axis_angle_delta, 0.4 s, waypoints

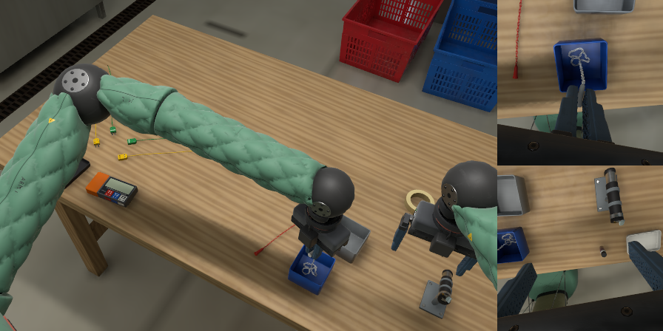R 628 -443 225, 0 0 -100, 0 -100 0, 110. L 603 -239 126, 0 0 -100, -39 -92 0, 8. Camera 104 -300 989, 58 25 -77, 42 -91 2

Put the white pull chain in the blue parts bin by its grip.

right position: 0.0 0.0 0.0; rotation: -0.90 -0.45 0.00 0.1
left position: 0.4 -0.2 -7.6; rotation: -0.78 -0.60 -0.16 0.1; gripper: 0.0
